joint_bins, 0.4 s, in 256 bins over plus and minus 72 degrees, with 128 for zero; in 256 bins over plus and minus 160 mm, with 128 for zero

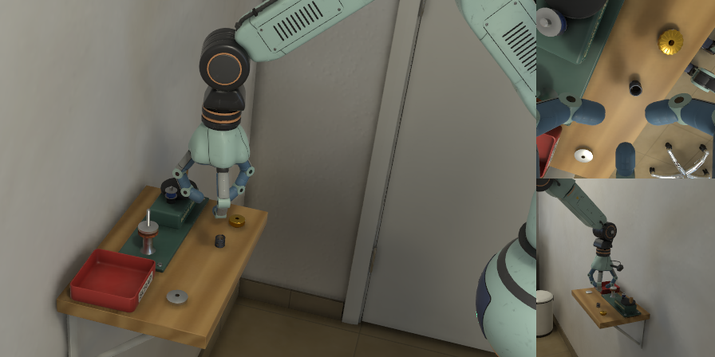R joints -17 30 91 -3 51 -162, 501 155 81, 0 0 -100, -100 -1 0, 39, tips 0 -28 133, 24 13 133, -24 13 132. Torso joints 262. Camera 141 1182 780, 22 -83 -51, -95 -31 9

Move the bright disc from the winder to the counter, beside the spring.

124 142 92 128 150 131 71 128 128 128 128 128 128 128 128 128 128
